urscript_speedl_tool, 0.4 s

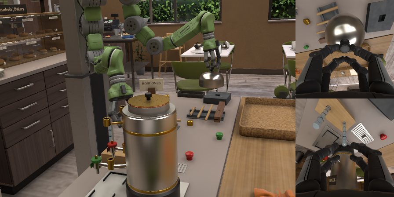R -100 415 1054, 18 90 -39, 91 0 42, 29, tips 19 -22 146, 18 22 147, -18 21 146, -18 -21 147. L 341 331 1595, 17 98 -12, 57 0 82, 21, tips 19 18 146, 18 -19 146, -18 -5 146, -18 5 146. Base. Camera 1331, -1 29 96, 100 5 0

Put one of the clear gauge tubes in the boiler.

speedl(in_tool([0.004, -0.001, 0.009, 0.00, 0.00, 0.00]), a=5) # right
rq_move(204) # right
set_thumb([0.000, -0.003, 0.002]) # right
set_index([0.000, 0.005, 0.004]) # right
set_middle([0.000, 0.008, 0.004]) # right
set_ring([0.000, -0.010, 0.004]) # right
speedl(in_tool([0.000, 0.000, 0.000, 0.00, 0.00, 0.00]), a=5) # left
rq_move(243) # left
set_thumb([0.000, 0.000, 0.000]) # left
set_index([0.000, 0.000, 0.000]) # left
set_middle([0.000, 0.000, 0.000]) # left
set_ring([0.000, 0.000, 0.000]) # left
set_base([0.000, 0.000, 0.000])
